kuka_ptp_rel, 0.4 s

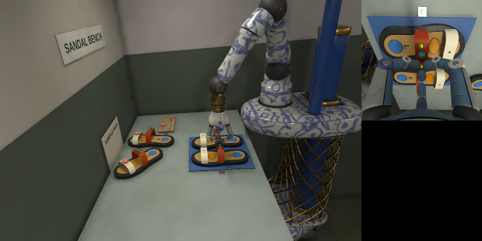R joints -66 33 -34 123 34 33 36, 361 230 93, 0 1 -100, 87 -49 0, 9, tips 0 -13 132, 10 6 132, -11 6 132. Torso joints 571. Base. Camera 447 1107 638, 7 -89 -44, -100 -4 -9

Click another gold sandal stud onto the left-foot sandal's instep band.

PTP_REL {A1 1.18, A2 1.11, A3 1.35, A4 0.19, A5 1.25, A6 -1.37, A7 -1.19}
GRIP(0.0)
